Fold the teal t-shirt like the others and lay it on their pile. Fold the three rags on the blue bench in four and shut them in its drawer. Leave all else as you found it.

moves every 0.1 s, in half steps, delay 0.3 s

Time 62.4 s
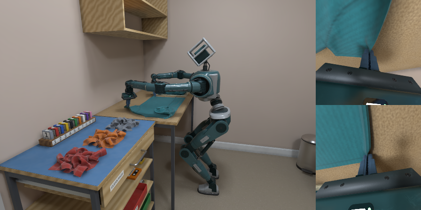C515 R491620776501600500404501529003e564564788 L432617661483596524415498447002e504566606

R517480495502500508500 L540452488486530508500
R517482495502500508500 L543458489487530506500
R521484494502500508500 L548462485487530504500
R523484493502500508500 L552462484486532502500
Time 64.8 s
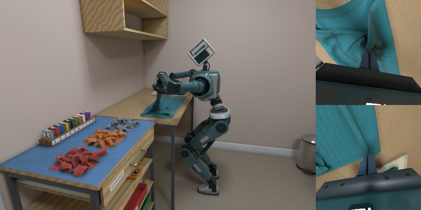C515 R520614767461591512413459527003e601564805 L500602641482598505442485580002e526557565

R510516497502500508500 L523540493496520499500
R508512498502500506500 L516530497498514501500
R504506499 L508516498
L502506499500502500500
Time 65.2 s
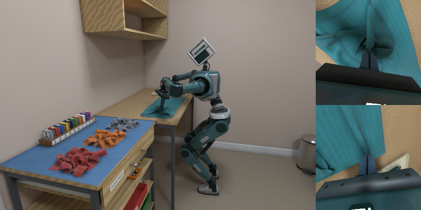C515 R523618766454588514416452526003e606566806 L507613638483598505458488590002e529562561

hold
hold
hold
R508502498 L504506499
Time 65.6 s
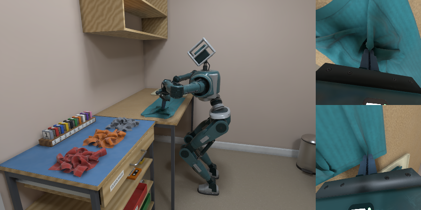C515 R524619766452587515417450526003e608567806 L508616638483598505462488592002e530563560

R513506494 L508512498
R511504496 L507510496
R504502499
hold
hold
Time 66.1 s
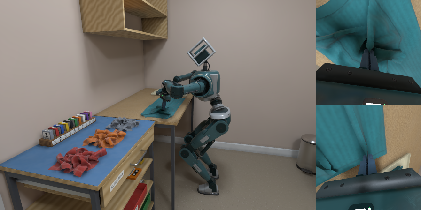C515 R525620765452587515417450526003e608567806 L509617638483598505462488592002e531564560

hold
R500500500500500500510 L500500500500500500510
R500498500500500500505 L500500500500500500506
R500498500500500500509 L502498499500500500514
R500494500 L504496499
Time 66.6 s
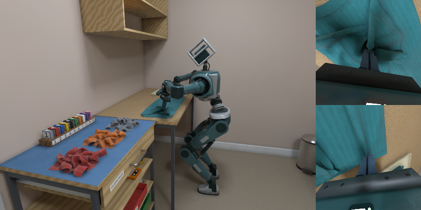C515 R526620765453587515417450526003e609567806 L509618638483598505462488592002e531564560

R505486496500500500518 L510486493500500500518
R515476493 L518468484
R526466490500502500510 L522452475500502500508
R532456488497506497500 L517444468498504499500
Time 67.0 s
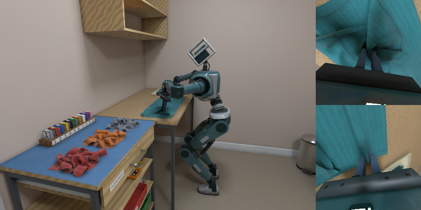C515 R526620765453587515417450526014e609567806 L510617637483598505462489592015e531564560

R529454487493512492500 L508448466497506497500
R523458487490522486500e483478499 L498456471498510494500
R519462486487526483505e472476496 L490464476498514492505
R515464487486528481500e470476497 L485466477496516493500
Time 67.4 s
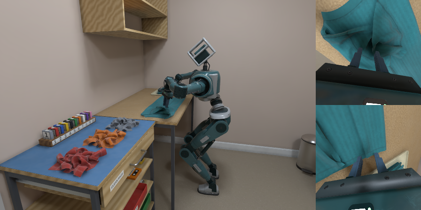C515 R531613763453587515417451528035e611565806 L514608633483598505464489592035e536562556

R515466487486528481500 L483470478496514493500
R514464485488528483500 L479472479496514495500
R512468484488528483505 L473474481496514495504
R507470483487528483500 L468476483496514493500
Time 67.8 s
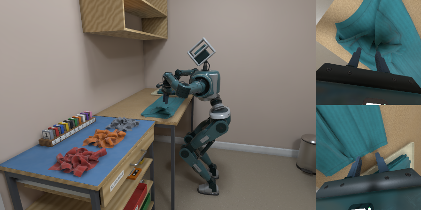C515 R535605761464592514418462543040e607561806 L513601628487599505470492595040e540561553

R505472484486528481500 L460480485496514493503
R505472482486528481500 L453484489496514493500
R503476482487526483504 L448488493496514495500e476488518
R500480485489524485500 L446492495496512495500e475486520
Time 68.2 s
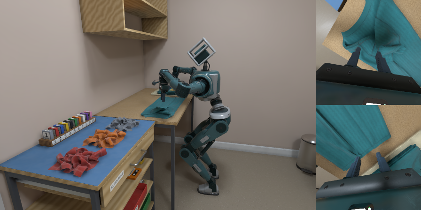C515 R538597757481598511427479565045e600557804 L507594623493600503481496598044e539560554

R498486488492520488500 L449492497499510496503
R499490490493516492500 L458496498499508498500
R500494494496510493500 L473500500
L488500502498502501500
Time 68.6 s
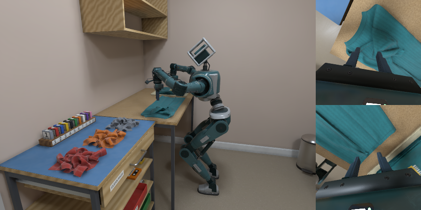C515 R539592754495600504439494579049e594554803 L496591621498600501491499600047e534558558

hold
hold
hold
B500501500
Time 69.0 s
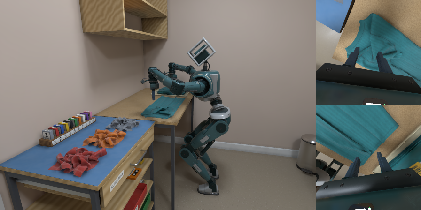C515 R538591753500600500445500584049e592554802 L490591621500600500495500600050e531557560

B499505500
R499500498 B497510500
B496516500
B495521500
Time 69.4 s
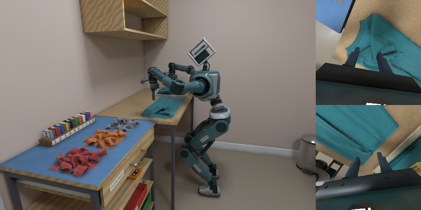C515 R538591752500600500445500584049e592554802 L490591621500600500495500600050e531557560

B494526500
B493530500
B492533500
B492535499
